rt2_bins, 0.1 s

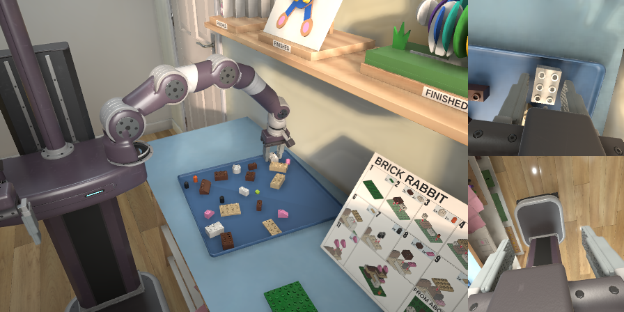R 335 -97 260, 0 0 -100, 0 -100 0, 94. L -20 713 26, -21 3 -98, 12 99 0, 46. Base. Camera 974 114 742, -78 34 -52, 43 90 -5

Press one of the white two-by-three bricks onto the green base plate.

0 128 128 128 128 128 128 0 128 128 128 128 128 128 131 128 128 128
